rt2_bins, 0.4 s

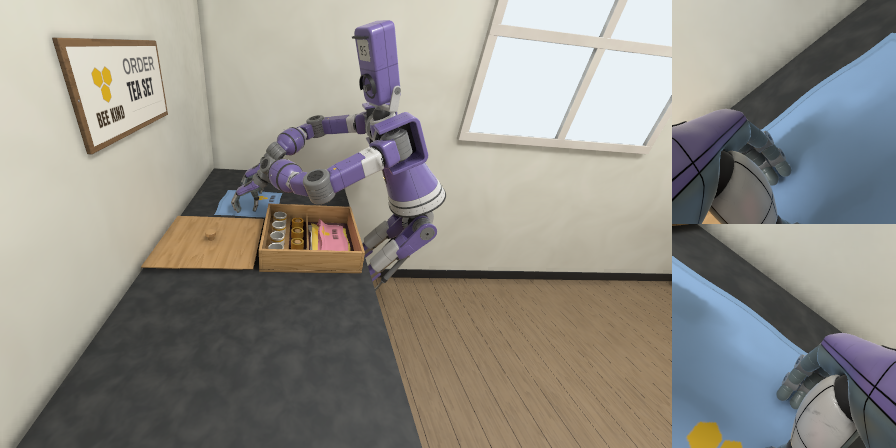R 623 -131 19, 0 -1 -100, 100 -1 0, 46, tips 15 17 124, 21 77 125, 4 78 125, -13 78 121. L 625 54 19, 1 2 -100, -100 2 -1, 46, tips 15 -16 125, 21 -77 126, 4 -77 125, -13 -77 122. Base. Camera 397 1269 648, -12 -86 -49, -99 8 10

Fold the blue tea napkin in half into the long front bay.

0 128 128 125 128 128 128 134 128 128 128 128 128 128 128 128 128 128 128 128 128 128 124 128 128 128 133 128 128 128 128 128 128 128 128 128 128 128 128 128 128 128
